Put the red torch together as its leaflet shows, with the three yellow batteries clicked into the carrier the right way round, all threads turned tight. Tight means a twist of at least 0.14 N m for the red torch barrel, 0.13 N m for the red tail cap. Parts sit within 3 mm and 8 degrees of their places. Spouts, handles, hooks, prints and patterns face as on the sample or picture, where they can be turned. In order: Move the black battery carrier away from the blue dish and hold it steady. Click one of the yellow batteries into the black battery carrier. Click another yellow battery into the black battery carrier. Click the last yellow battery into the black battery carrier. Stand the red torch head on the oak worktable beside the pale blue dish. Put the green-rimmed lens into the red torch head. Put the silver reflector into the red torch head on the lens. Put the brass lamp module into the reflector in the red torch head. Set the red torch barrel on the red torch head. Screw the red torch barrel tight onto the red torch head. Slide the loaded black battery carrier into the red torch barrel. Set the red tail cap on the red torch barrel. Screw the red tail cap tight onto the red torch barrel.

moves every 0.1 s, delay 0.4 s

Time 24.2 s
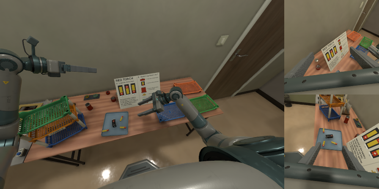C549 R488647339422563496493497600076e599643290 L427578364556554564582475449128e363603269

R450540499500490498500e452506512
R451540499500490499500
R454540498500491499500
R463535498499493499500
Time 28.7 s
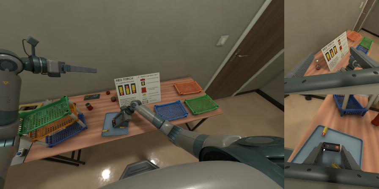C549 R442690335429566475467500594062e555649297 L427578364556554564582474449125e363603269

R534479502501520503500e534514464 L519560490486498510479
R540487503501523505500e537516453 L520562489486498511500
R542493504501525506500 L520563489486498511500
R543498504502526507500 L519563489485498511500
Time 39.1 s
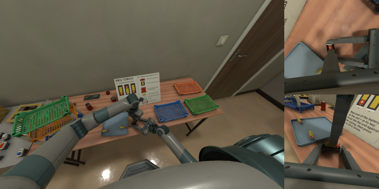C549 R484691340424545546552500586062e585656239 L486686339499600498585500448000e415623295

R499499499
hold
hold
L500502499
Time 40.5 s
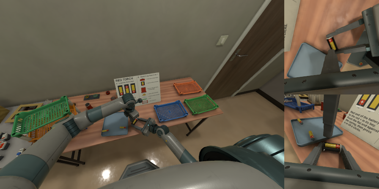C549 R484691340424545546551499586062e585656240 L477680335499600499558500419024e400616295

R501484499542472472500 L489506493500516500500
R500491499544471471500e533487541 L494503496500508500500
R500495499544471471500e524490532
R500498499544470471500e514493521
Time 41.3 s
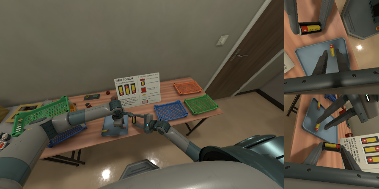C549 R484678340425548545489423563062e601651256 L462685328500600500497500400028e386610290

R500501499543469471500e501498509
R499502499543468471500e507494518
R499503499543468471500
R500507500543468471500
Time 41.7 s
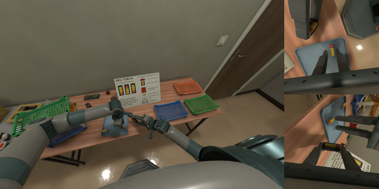C549 R484678340426550545447416507062e602650259 L462685328500600500498500400028e387610290

R500512500542468473500e515487531
R501518499535473477500e506494516
R500522498526479483500e499500503
R500521498516488489500e496503498
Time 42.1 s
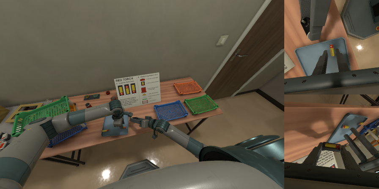C549 R484679340427553544431450447062e606647267 L462685328500600500498500400028e387610290

R500517498508494495500e496503497
R500512499503498498500e496502498
R500509500
hold
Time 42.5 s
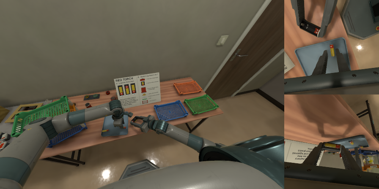C549 R484686340428554543446494416062e607646270 L462685328500600500498500400028e386610290

R500502499
hold
hold
L500506498
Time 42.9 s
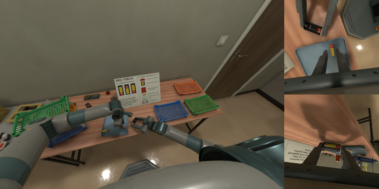C549 R484690340428554543448500414062e606646270 L462685328500600500498500400028e387610290

L500513498
L500518497
L500517498
L500513498500500499500
L500509499
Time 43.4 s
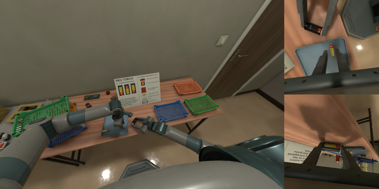C549 R484691340428555543448500414062e606647270 L462686328500600500498500400028e387611290

hold
hold
L500500499
hold
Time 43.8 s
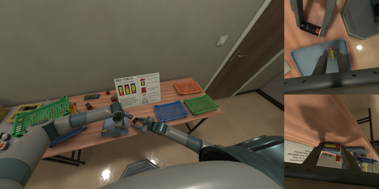C549 R484691340428555543448500414062e606647270 L462692327500600500498500400028e387613288

hold
L500499499500500500472
hold
hold
hold
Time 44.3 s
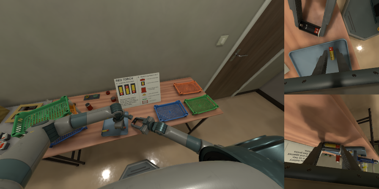C549 R484691340428555543448500414062e606647270 L462693327500600500498500400028e387613288

L500494499500501500500
L500484500500502500500
L503477503499513501500
L508476507497529502500
L513480510495545502500e518477530
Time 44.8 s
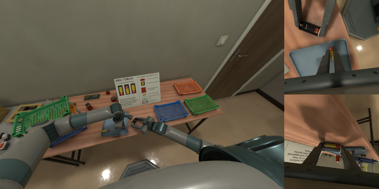C549 R484691340428555543448500414062e606647270 L462692327500600500498500400013e387613288

L515485512493553502500
L516490513492556501500
L516493513492557499500
L516494513491557498500
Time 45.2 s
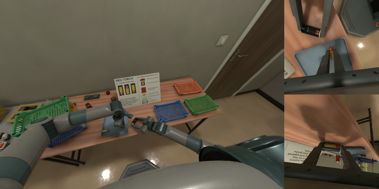C549 R484691340428555543448500414062e606647270 L464686329499600498477498403013e390607295

L516494513490557497500
L516495513490557496500
L516496513490557495500
L515497513490555494500
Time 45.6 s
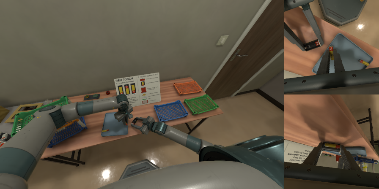C549 R484691340428555543448500414062e606647269 L469683333495599491422490438013e398599305

L514497511490551494500
L511498509491542495500
L508499506494530496500
L504499504497519497500
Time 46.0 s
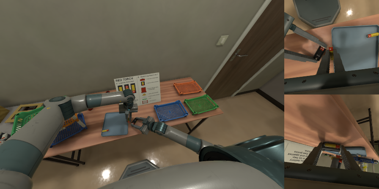C549 R484691340428555543448500415062e606647269 L475681338491598483400491502013e409593312

hold
hold
hold
L500499499500500500500
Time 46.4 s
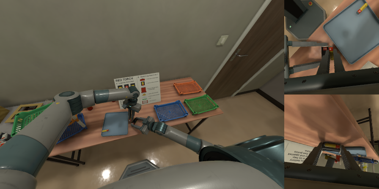C549 R484691340428555543448499414062e606647269 L478681341487597479412499547013e416591315

hold
L501499498
L506500494499500500500
L512502489
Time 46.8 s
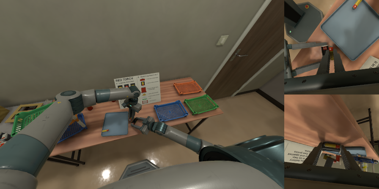C549 R484691340428555543448499414062e606647269 L479681342487597479414500552013e417591315

L516504486499501499500
L516505486
L512507489
L507509493
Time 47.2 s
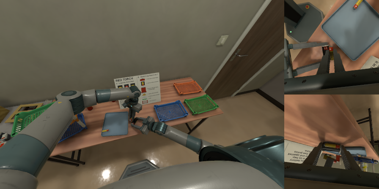C549 R484691340428555543448500414062e606646269 L481681340487597478414500552013e418592316

L503509496
L501507499
L502504502
L503503505501500499500
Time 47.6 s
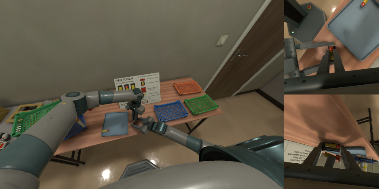C549 R484691340428555543448499414062e606647269 L485684337488597478415501553013e421594315

L503502505
L502502503502500498500
L501503502506500496500e488506495
L500504501511500493500
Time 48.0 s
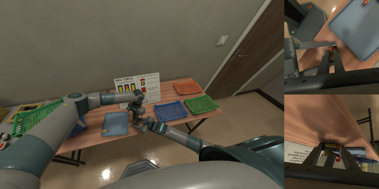C549 R484691340428555543448499415062e606646270 L486686337488597477415501553013e422595315

R498498498501499500500 L500504500514499491500
L500504499514500491500
L500502499510500494500
R498497497
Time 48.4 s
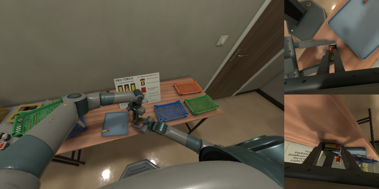C549 R484691340428555543448499415062e606646270 L486686338491598483415501553013e419596314

hold
hold
hold
L500500500
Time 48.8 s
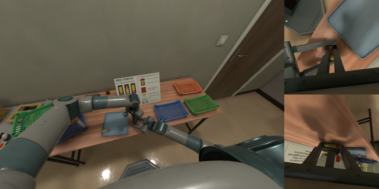C549 R484691340428555543448500414062e607646270 L486687338499600496415501552013e411597311

L500500500500500499510
L500500500500500499507
hold
hold
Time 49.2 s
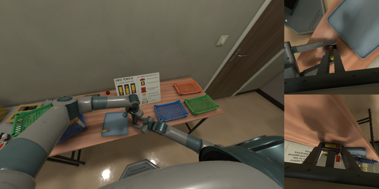C549 R484691340428555543448500414062e606646270 L486687338499600496415501552013e411597311

L499495498501500500500
L498488496502500499500
L497486496
L497490496
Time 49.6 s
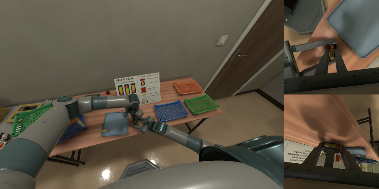C549 R484691340428555543449500414062e606646270 L487687338499600496415502552020e411597311

hold
hold
hold
L500499499500500500480
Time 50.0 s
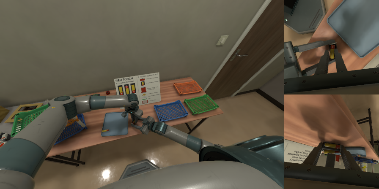C549 R484691340428554543449500414062e606646270 L486684338500600498415501552020e408595311

hold
hold
hold
L499501499
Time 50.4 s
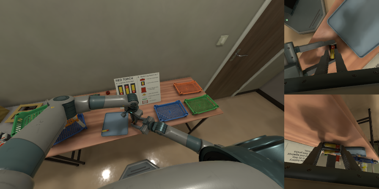C549 R484691340428554543449500414062e606646270 L486684337500600497415502552005e408595311

L499505499
L499509499
L500511498
L500513498
L499516498
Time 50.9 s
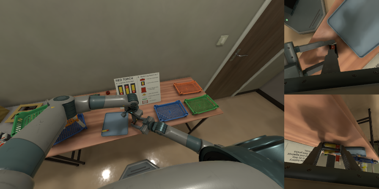C549 R484691340428554543449500414062e606646270 L486684337500600497415501552000e408596311

L499517498
L499518498
hold
hold
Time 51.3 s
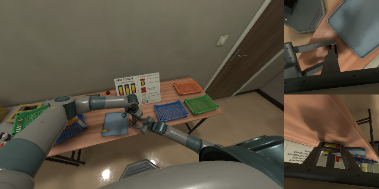C549 R484691341428555543449500414062e606646271 L486685338500600498415501552000e409596312

L500514499
L501511501
L502511502
L503512503
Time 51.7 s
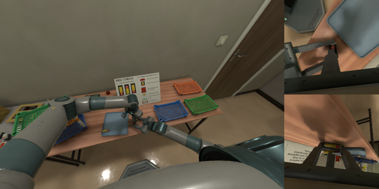C549 R484691341428554543449500414062e606646271 L486685339501600499415501553000e409596312

L502516501
L501520499
L500520498
R498497499
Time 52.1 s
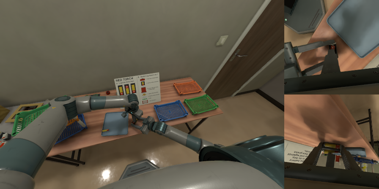C549 R484691341428555543449500414062e607646271 L486685339500600498415501553000e410596312

hold
hold
L501512499502499498500
L501503500505499496500
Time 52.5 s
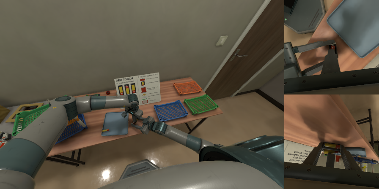C549 R484691341428554543449500414062e606646272 L486685339500600498415501553000e409596312

L500497502506499495500
L499491503506499495521
L497489503505499496500
L496490502504499498500
hold
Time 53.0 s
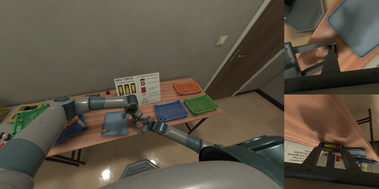C549 R484691341428555543449500414062e606646271 L486685339503600502415501552000e406597310

hold
hold
hold
L500499499
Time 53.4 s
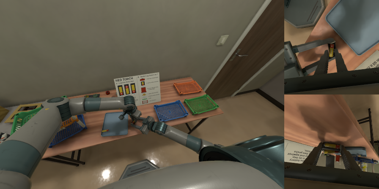C549 R484690340428554543449500414062e606646270 L485682339506599508414502551021e402595309

hold
hold
L501502498502512499500
L502505497504521498500
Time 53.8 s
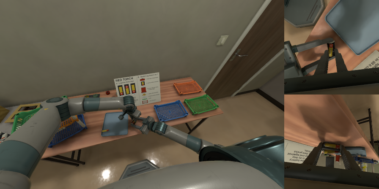C549 R484691340428554543449500414062e606646270 L485682339506599508414501551021e402595308

L502508497504521498500
L501509498503513499500
L501509499
L500508500
hold
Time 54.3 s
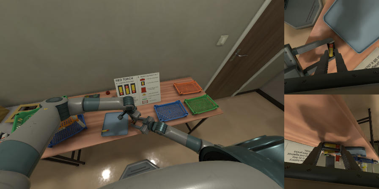C549 R484691340428554543449500414062e606646270 L486683339509599510422501563021e401595308

hold
L500500499
hold
hold
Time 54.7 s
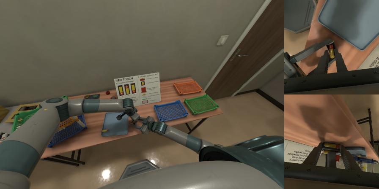C549 R484691340428555543449500414062e606646270 L486686339510599510428500569021e401596308

L500500499
hold
hold
L499500499500500500479
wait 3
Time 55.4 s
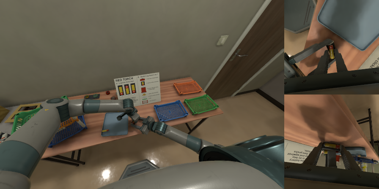C549 R484691340428555543449500414062e606646270 L486687339510599510427500569021e402596308

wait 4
L500499499499500500500
L499497498496497503500
L498495497492495507500
L497492496488492510500
L497491495486491511500
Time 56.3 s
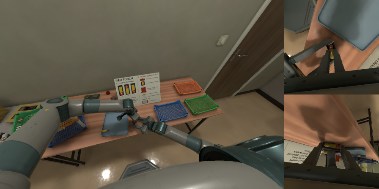C549 R484691340428555543449500414062e606646270 L486687339510599510427500569013e401596308

L497490496485490512500
L497491498485490512500
L498492500486492510500
L498494500489493508500
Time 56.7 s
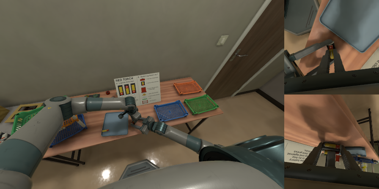C549 R483691340428554543449500414062e606647269 L485685338500600498422501563013e408594312

L498495499492495506500
L499496499495497505500
hold
hold
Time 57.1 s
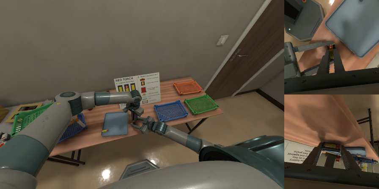C549 R484691340428554543449500414062e606646270 L485683338490598482417501555013e418592316

hold
hold
hold
hold
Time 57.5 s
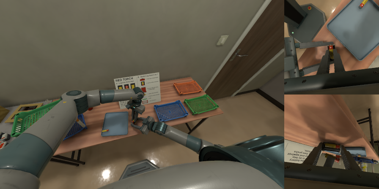C549 R484691340428554543449500414062e606646270 L484682338485596476415500552013e422592317

L499499499
L498499499
hold
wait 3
L500502500501499499500
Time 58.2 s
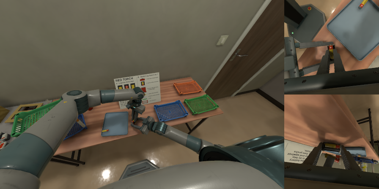C549 R484691340428554543449500414062e606646270 L484682338485596476415500552013e422592316

L501505501501499498500
L501508500501499498500
L500508500
L500507499
L500506500
L502504502502500499500
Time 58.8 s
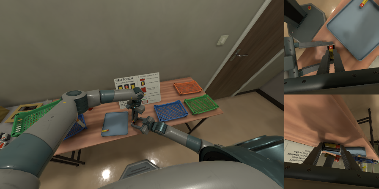C549 R484691340428554543449500414062e606646270 L484683339487596477414501551013e422593316

L503502505
L503500505502500499500
L501499503502500499500
L500500501506500497500
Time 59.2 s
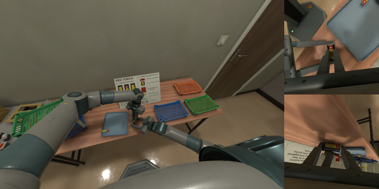C549 R484691340428554543449500414062e606646270 L485686339488597477414501551013e422594316

L500501500511500494500
L499501500514500491500
L500500500514500491500
L500500501511499493500
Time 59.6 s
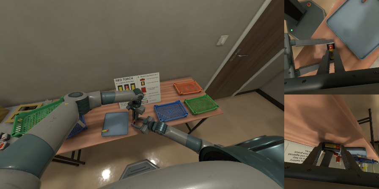C549 R484691340428555543448500414062e606646270 L485687340488597479414501551013e422594315

L501499501
hold
hold
hold
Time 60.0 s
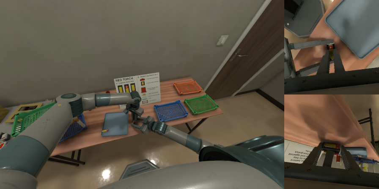C549 R484691341428555544448500415062e606646270 L485687340496600493414501551013e412595313

hold
L501498501501500499510
L501498501501500499507
hold
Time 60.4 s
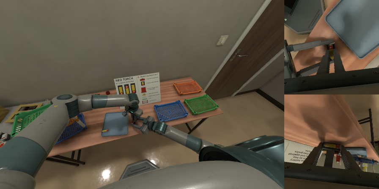C549 R484691341428555543448500414062e606646270 L485687340498600495414501551013e411595312

hold
L498496498501500500500
L497490495502500499500
L497487495
